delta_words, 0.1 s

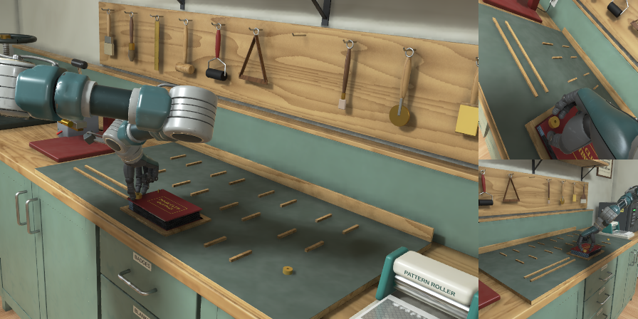R -247 540 1315, 2 100 1, 27 -2 96, 31, tips 15 24 124, 24 70 126, 6 70 126, -10 40 65, -22 39 59. Base. Camera 612, 2 31 95, 100 -6 0

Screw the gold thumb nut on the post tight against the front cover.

R right 2 ccw 21 tipleft 1 close 1t500500500i500500500m500499500r500501500l500500500 B500500500
